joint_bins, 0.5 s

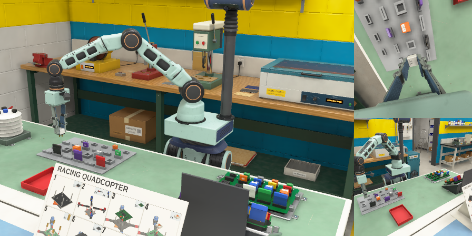R joints 51 44 0 71 0 64 -142, 413 -471 114, 0 0 -100, 100 1 0, 27. Torso joints 371. Base. Camera 1628 828 744, -83 -47 -32, -50 87 2

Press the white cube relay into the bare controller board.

103 78 133 214 125 93 158 0 128 128 128 128
